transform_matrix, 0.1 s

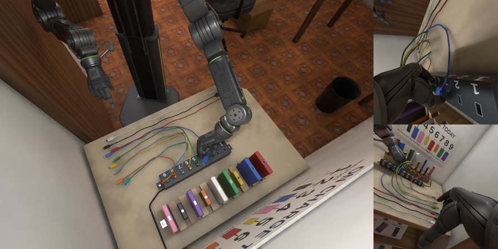R 406 80 142, 18 24 -95, 88 39 26, 60, tips 13 -11 103, 13 88 104, 5 36 63, -9 33 56, -18 33 50. L 548 448 51, 66 9 -74, 2 99 14, 14, tips 13 -20 105, 12 -57 105, 5 -36 62, -8 -34 55, -18 -33 50. Base. Camera 763 405 759, -42 -6 -90, -16 99 1
right matrix: -0.432 0.884 0.179 0.406 0.891 0.387 0.239 0.080 0.142 0.262 -0.955 0.142; gripper: 0.060; thumb: 0.013 -0.011 0.103; index: 0.013 0.088 0.104; middle: 0.005 0.036 0.063; ring: -0.009 0.033 0.056; little: -0.018 0.033 0.050
left matrix: -0.750 0.018 0.661 0.548 0.103 0.991 0.089 0.448 -0.653 0.135 -0.745 0.051; gripper: 0.014; thumb: 0.013 -0.020 0.105; index: 0.012 -0.057 0.105; middle: 0.005 -0.036 0.062; ring: -0.008 -0.034 0.055; little: -0.018 -0.033 0.050
base: 0.000 0.000 0.000

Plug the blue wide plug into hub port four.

right matrix: -0.432 0.884 0.177 0.407 0.891 0.387 0.238 0.081 0.141 0.261 -0.955 0.142; thumb: 0.013 -0.010 0.103; index: 0.013 0.089 0.104; middle: 0.006 0.037 0.063; ring: -0.009 0.034 0.056
left matrix: -0.756 0.018 0.655 0.548 0.103 0.990 0.092 0.449 -0.647 0.137 -0.750 0.046; gripper: 0.005; thumb: 0.013 -0.027 0.105; index: 0.013 -0.051 0.105; little: -0.017 -0.033 0.050
